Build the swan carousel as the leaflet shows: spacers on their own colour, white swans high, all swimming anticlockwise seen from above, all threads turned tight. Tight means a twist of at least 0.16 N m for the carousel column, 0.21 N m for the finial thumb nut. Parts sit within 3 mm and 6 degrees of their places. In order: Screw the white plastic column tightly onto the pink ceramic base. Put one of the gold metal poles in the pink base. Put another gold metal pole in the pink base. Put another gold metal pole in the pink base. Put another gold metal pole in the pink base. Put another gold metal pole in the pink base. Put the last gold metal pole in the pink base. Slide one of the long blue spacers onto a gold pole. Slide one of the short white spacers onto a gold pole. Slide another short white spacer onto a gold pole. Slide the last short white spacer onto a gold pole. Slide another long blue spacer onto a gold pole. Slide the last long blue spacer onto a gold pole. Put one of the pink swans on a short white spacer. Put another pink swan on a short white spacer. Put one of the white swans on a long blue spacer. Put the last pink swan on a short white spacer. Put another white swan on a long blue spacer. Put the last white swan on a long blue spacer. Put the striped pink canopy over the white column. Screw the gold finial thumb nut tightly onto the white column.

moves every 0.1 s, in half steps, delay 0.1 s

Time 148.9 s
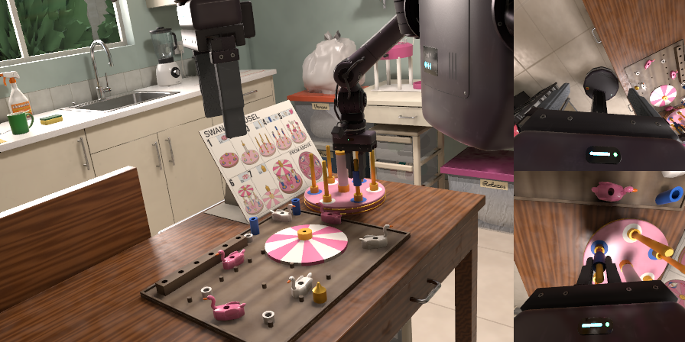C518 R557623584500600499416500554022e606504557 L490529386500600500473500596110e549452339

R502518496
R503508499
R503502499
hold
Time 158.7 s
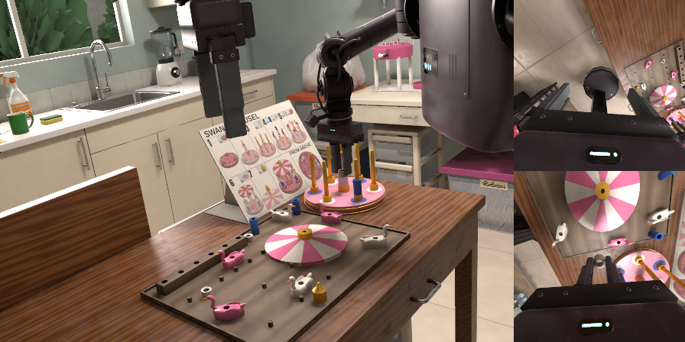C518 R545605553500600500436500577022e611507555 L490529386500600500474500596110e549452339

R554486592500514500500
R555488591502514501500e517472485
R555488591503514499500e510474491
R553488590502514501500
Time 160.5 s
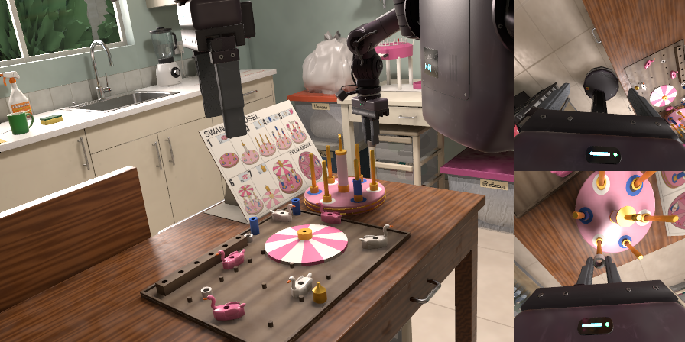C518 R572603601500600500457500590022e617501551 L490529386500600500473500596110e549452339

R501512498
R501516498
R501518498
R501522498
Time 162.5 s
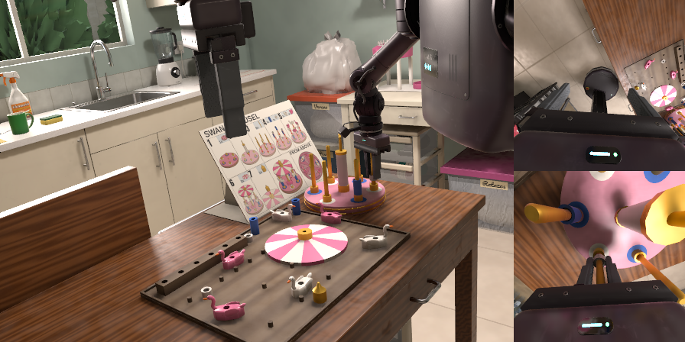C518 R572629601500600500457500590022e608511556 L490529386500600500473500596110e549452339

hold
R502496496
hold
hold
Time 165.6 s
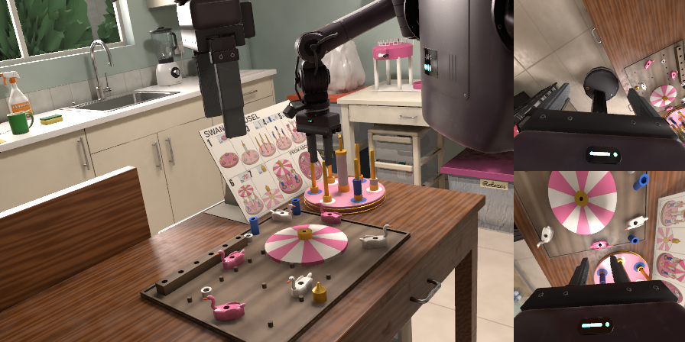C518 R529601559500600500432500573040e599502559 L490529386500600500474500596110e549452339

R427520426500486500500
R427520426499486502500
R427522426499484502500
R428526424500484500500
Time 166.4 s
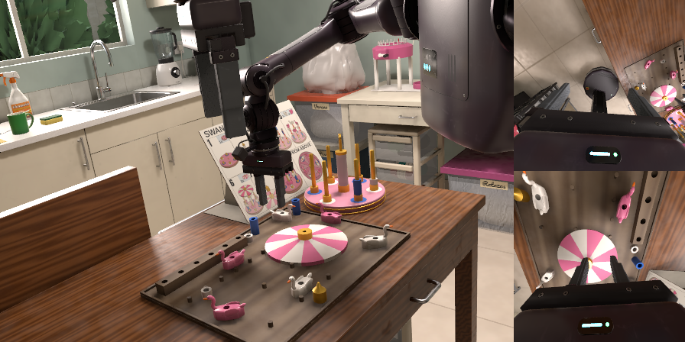C518 R493614524500600500415500553040e551515558 L489529386500600500473500596110e549452339

R427528426499484502500
R430530423500484500500
R428528424502484501500
R428528424500484500500
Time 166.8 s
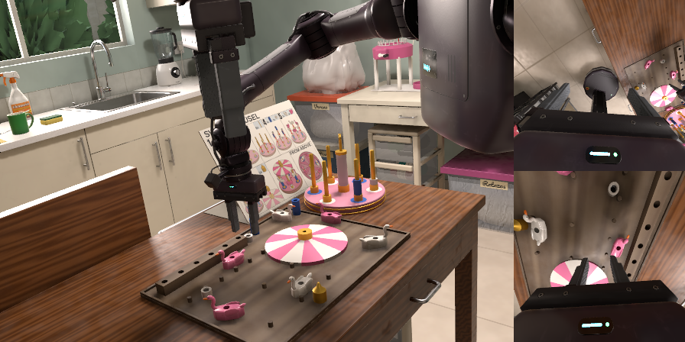C518 R479620509500600500410500543040e536519549 L490529386500600500473500596110e549452339

R429528427499486502500
R433528428499486502500
R443526439501486503500
R455524453501490503500
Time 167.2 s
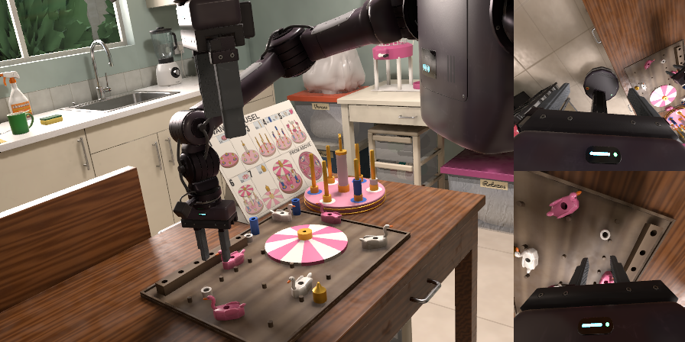C518 R462627493500600500405500533040e519525533 L489529386500600500473500596110e549452339

R473522471500494500500
R489520485
R497516497
R502514501
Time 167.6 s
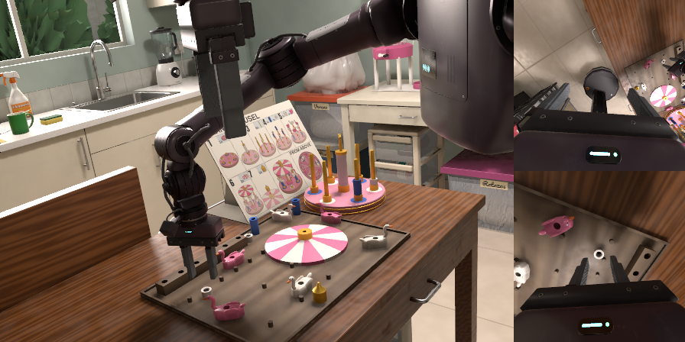C518 R457632488501600500404500529040e513528522 L490529386500600500473500596110e549452339

hold
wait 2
R503498499
hold
hold
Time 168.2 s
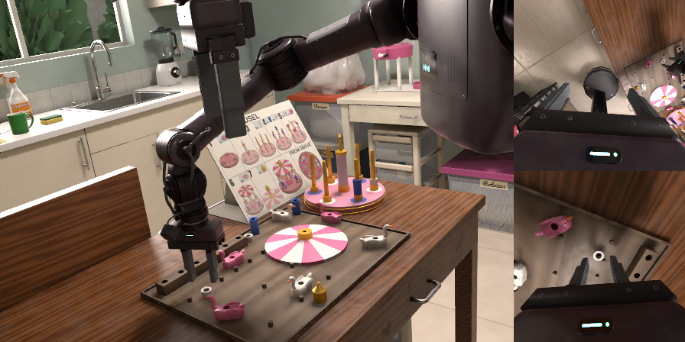C518 R457633488500600500404500529040e513530521 L490529386500600500473500596110e549452339

hold
R504506500
R504516500
R504528500
R503532499
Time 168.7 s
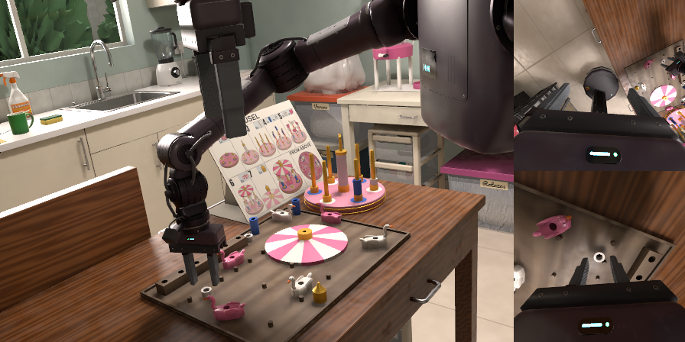C518 R457636488500600500404500529040e513531520 L490529386500600500473500596110e549452339

R503524499
R502512501499500502500
R503504499
hold
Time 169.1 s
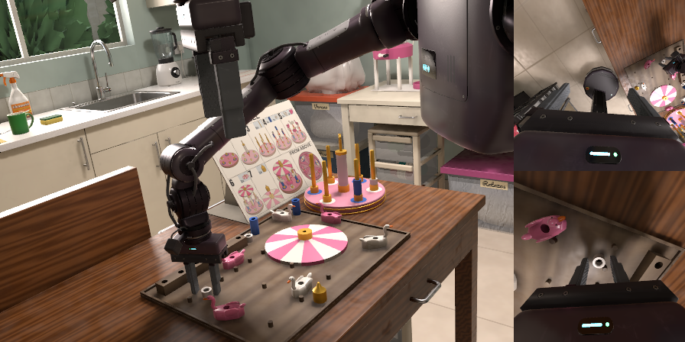C518 R457641488500600500404500529040e513533518 L490529386500600500474500596110e549452339

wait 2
R502498501500500500460
hold
R503498499
hold
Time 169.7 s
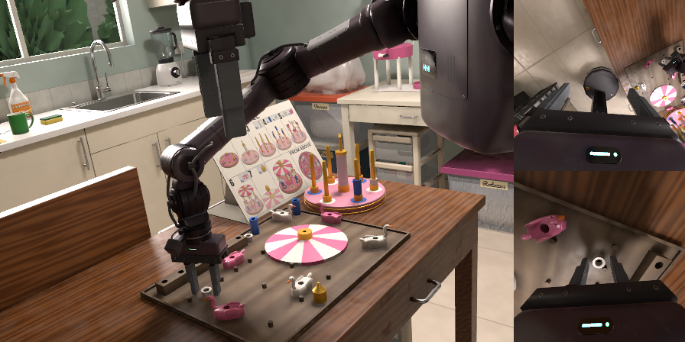C518 R457641488500600500404500529034e513534518 L490529386500600500473500596110e549452339

hold
hold
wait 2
R503490499
R504480500
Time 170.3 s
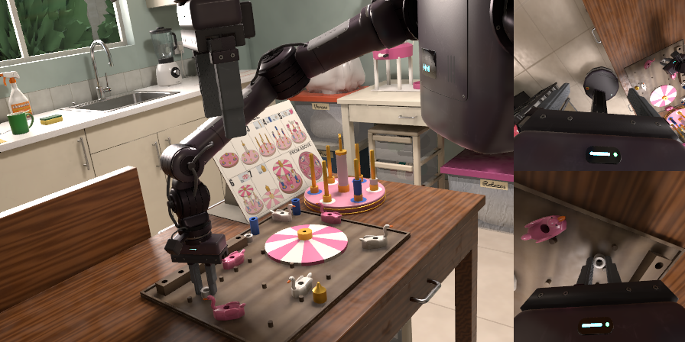C518 R457641488500600500404500529022e513534518 L490529386500600500473500596110e549452339

R504472502e493484501
R505468504
R515464517
R529462534
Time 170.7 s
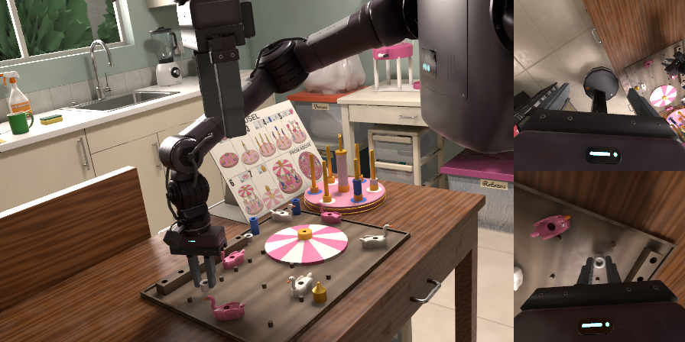C518 R457636488500600500404500529022e514530521 L490529386500600500473500596110e549452339

R544458555500498500500
R557458572
R564460581
R565462582501498498500
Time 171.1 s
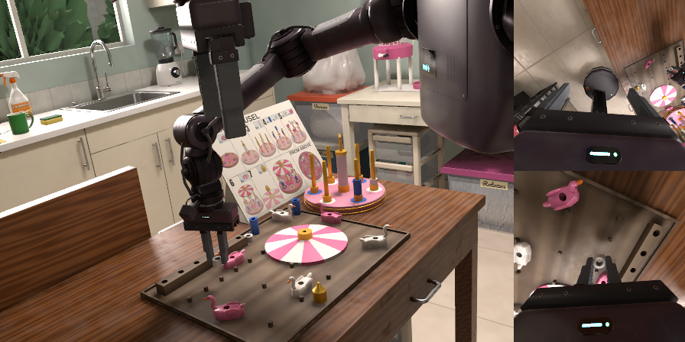C518 R466627500499600500404499528022e522524536 L490529386500600500473500596110e549452339

R564464579
R562464578500498500500
R564466579
R564466579
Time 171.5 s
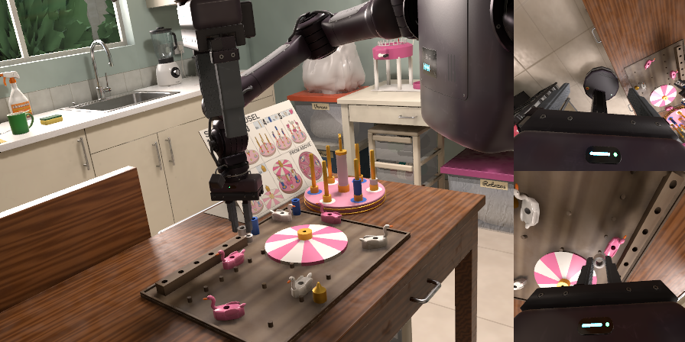C518 R480619518499600500404499527022e539518551 L490529386500600500474500596110e549452339

R564468579501498498500
R564470579
R564470579500498500500
R564472579
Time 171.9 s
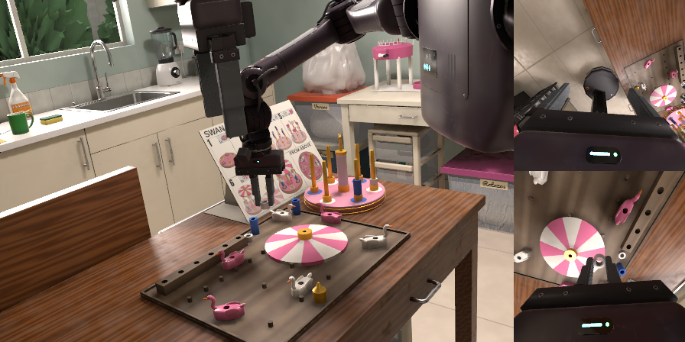C518 R495612536500600500403500525022e557513560 L490529386500600500474500596110e549452339

R564474579500498500500
R565474577
R564476579e568488503
R562478578501498498500e563492500
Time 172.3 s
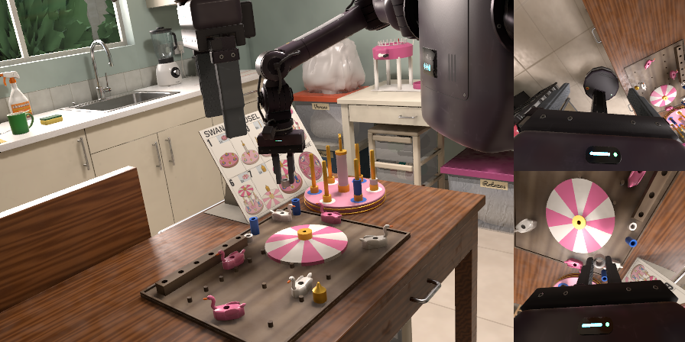C518 R509607554499600500403499524022e576508563 L490529386500600500474500596110e549452339

R562480578e560492497
R564482579
R564484579
R561486576500498500500
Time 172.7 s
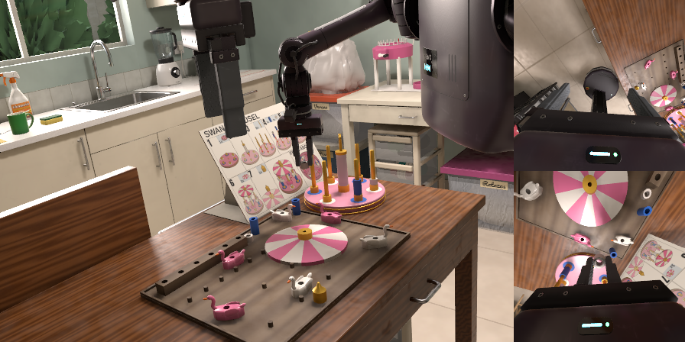C518 R523603572500600500403500523022e590506562 L490529386500600500474500596110e549452339

R553490564
R542492550
R524496530502500501500
R512502514
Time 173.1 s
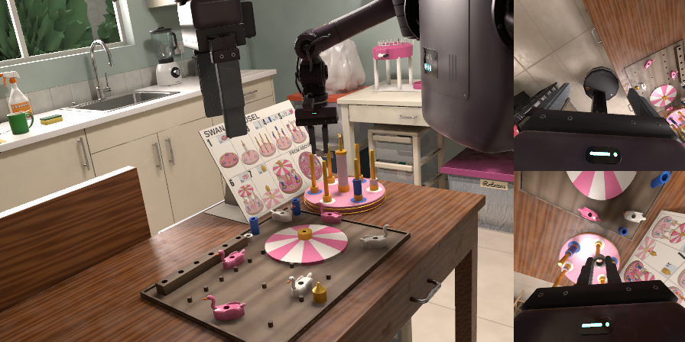C518 R534600587500600500402500522022e597503560 L490529386500600500473500596110e549453339

R506508502
R503510499
R503506499
hold
